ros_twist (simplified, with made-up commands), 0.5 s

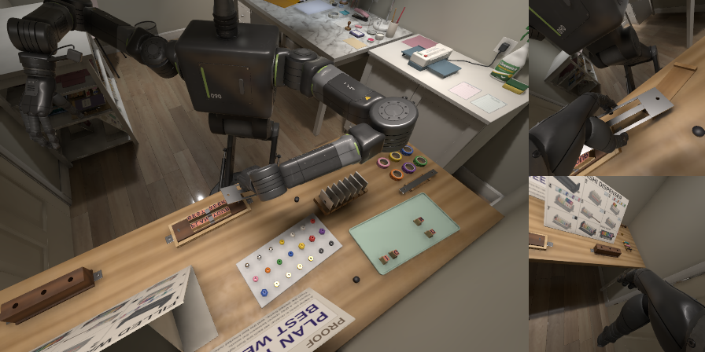R 318 -400 241, 0 0 -100, 100 0 0, 96, tips 15 -12 123, 21 106 124, 4 106 125, -13 107 122, -28 104 102. L 322 137 61, -1 2 -100, 82 58 0, 52, tips 18 -28 125, 21 -97 125, 4 -93 125, -10 -42 59, -21 -40 53. Base. Camera 721 217 694, -58 -9 -81, -15 99 0

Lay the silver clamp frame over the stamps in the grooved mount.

right_twist: {linear: {x: 0.000, y: -0.001, z: 0.000}, angular: {x: 0.00, y: 0.00, z: 0.00}}
right_gripper: {position: 0.096}
right_thumb: {thumb_x: 0.000, thumb_y: 0.000, thumb_z: 0.000}
right_index: {index_x: 0.000, index_y: 0.000, index_z: 0.000}
right_middle: {middle_x: 0.000, middle_y: 0.000, middle_z: 0.000}
right_ring: {ring_x: 0.000, ring_y: 0.000, ring_z: 0.000}
right_little: {little_x: 0.000, little_y: 0.000, little_z: 0.000}
left_twist: {linear: {x: 0.141, y: -0.174, z: -0.005}, angular: {x: 0.00, y: 0.00, z: 0.00}}
left_gripper: {position: 0.038}
left_thumb: {thumb_x: 0.000, thumb_y: 0.000, thumb_z: 0.000}
left_index: {index_x: 0.000, index_y: 0.000, index_z: 0.000}
left_middle: {middle_x: 0.000, middle_y: 0.000, middle_z: 0.000}
left_ring: {ring_x: 0.000, ring_y: 0.000, ring_z: 0.000}
left_little: {little_x: 0.000, little_y: 0.000, little_z: 0.000}
cmd_vel: {linear: {x: 0.000, y: 0.000}, angular: {z: 0.000}}
